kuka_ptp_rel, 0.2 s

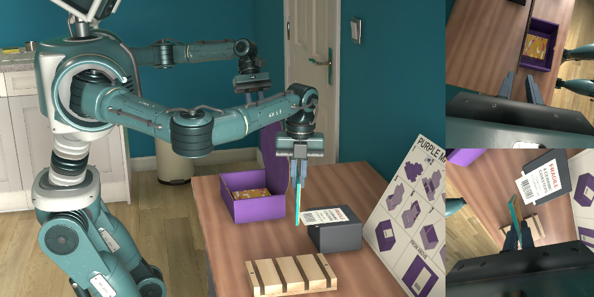R joints 77 51 -75 84 84 -94 -45, 513 -307 956, -4 4 -100, 97 -22 -5, 9. L joints 77 51 -74 89 105 -76 -53, 518 191 997, 5 -50 -86, -100 -5 -3, 26. Torso joints 417. Base. Camera 152 -1653 1520, 13 94 -32, 99 -15 -5

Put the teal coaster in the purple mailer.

R: PTP_REL {A1 -1.76, A2 -0.81, A3 0.63, A4 7.26, A5 3.53, A6 1.37, A7 21.07}
R: GRIP(0.0)
L: PTP_REL {A1 -0.07, A2 0.00, A3 -0.02, A4 0.00, A5 -0.03, A6 0.07, A7 -0.03}
